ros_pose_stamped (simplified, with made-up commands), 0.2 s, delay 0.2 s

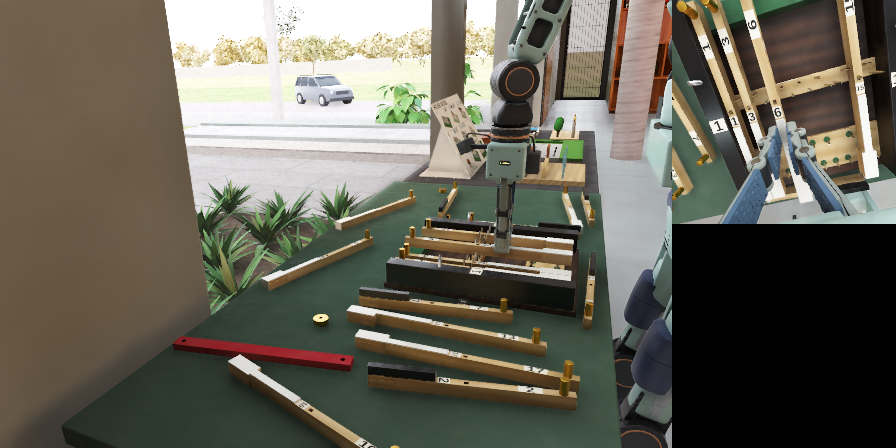R 340 239 68, 1 1 -100, 0 -100 -1, 10. Base. Camera 234 1129 405, 42 -85 -32, -90 -43 -5
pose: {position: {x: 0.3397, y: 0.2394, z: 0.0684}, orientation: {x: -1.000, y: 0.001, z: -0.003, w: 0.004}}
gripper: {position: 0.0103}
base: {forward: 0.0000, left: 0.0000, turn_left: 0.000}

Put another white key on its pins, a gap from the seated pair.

pose: {position: {x: 0.3389, y: 0.2394, z: 0.0582}, orientation: {x: -1.000, y: 0.001, z: -0.003, w: 0.004}}
gripper: {position: 0.0000}
base: {forward: -0.0001, left: 0.0000, turn_left: 0.000}
